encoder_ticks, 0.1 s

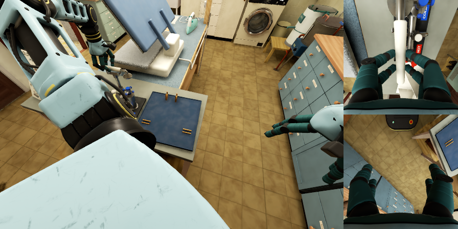R joints 107 22 -87 99 108 -96 -12, 411 -18 332, 0 0 -100, 0 100 0, 112, tips 19 -66 131, 19 66 131, -19 66 131, -19 -66 131. L joints 18 123 -68 68 141 -67 -19, 181 736 230, 0 0 -100, -78 -63 0, 15, tips 18 15 131, 19 -16 131, -19 -16 131, -19 16 131. Torso joints 761. Base. Head 54 53. Camera 96 63 632, 35 48 -81, 81 -59 0
3271,2293,1056,3170,3272,950,1917,112,19,-66,131,19,66,131,-19,66,131,-19,-66,131,2248,3445,1271,2825,3652,1290,1832,15,18,15,131,19,-16,131,-19,-16,131,-19,16,131,761,0,0,2048,2662,2656

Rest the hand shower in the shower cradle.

3271,2295,1056,3172,3272,950,1917,112,19,-66,131,19,66,131,-19,66,131,-19,-66,131,2252,3433,1262,2829,3647,1305,1830,0,18,2,126,19,4,122,-19,3,122,-19,-2,123,761,0,0,2048,2661,2656
